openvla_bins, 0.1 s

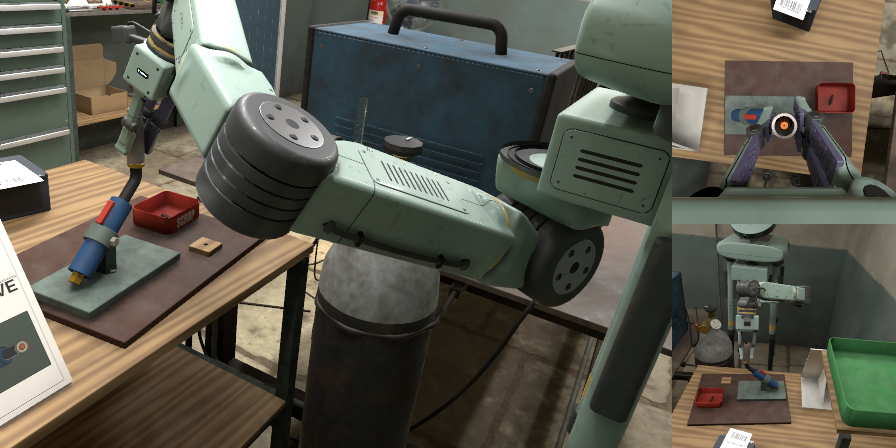R -291 -123 867, -49 70 51, 37 -36 86, 24. Camera 502, 12 -90 -42

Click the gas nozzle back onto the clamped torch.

128 128 128 128 128 128 97
